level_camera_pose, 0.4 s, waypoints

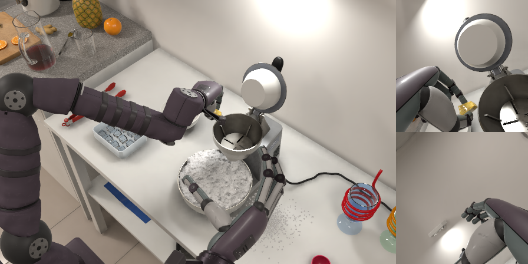R 38 569 417, -19 -1 98, 94 -29 18, 114, tips 15 -24 137, 21 109 141, 4 109 141, -13 110 136, -28 111 118. L 38 901 867, 12 95 29, -41 31 -86, 5, tips 15 -28 139, 15 -57 140, 7 -37 66, -9 -36 58, -23 -36 52. Camera 1175, -1 75 66, 100 1 0
R509642354481499598594471518114t500500500i500500500m500500500r500500500l500500500 L510725467512595529459531414005t500500500i500500500m500500500r500500500l500500500

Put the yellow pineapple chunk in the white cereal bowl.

L490744502507591542484542411000t501488497i501512495
